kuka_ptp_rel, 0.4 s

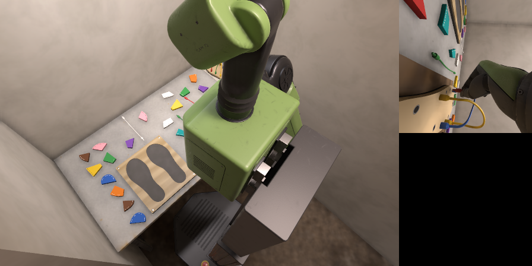R joints -29 16 80 23 -47, 340 -298 66, 71 -49 -50, 64 75 17, 0, tips 15 40 126, 16 55 126, 7 44 68, -10 41 60. Torso joints 916. Base. Camera -65 247 1105, 31 -39 -87, -77 -63 1

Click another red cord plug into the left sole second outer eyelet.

PTP_REL {A1 0.38, A2 -0.35, A3 -0.65, A4 -0.01, A5 -0.74}
